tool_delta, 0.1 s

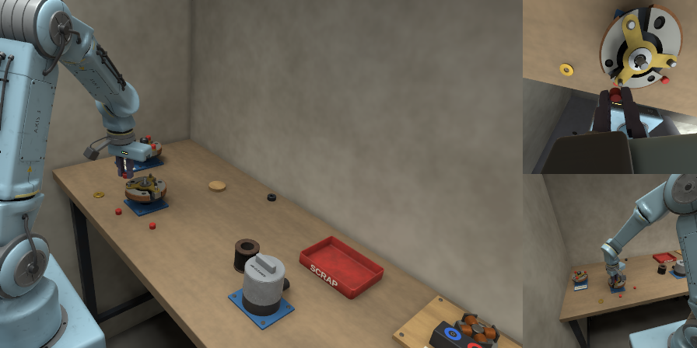R -317 529 981, 0 100 0, 95 0 -32, 15. Camera 633, 4 46 89, 100 -9 0

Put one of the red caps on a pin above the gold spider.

R499508504500500500485
